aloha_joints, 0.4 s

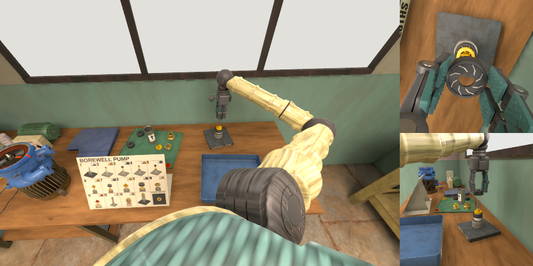R joints 136 114 53 106 75 100 -44, 431 -787 232, 0 1 -100, 65 -76 0, 48. Torso joints 728. Base. Head -55 45. Camera 95 -90 849, 40 -57 -72, -82 -57 -1
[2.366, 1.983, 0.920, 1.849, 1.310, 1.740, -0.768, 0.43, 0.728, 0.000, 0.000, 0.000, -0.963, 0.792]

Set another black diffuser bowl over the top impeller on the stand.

[2.355, 1.989, 0.908, 1.861, 1.293, 1.723, -0.759, 0.39, 0.728, 0.000, 0.000, 0.000, -0.961, 0.792]
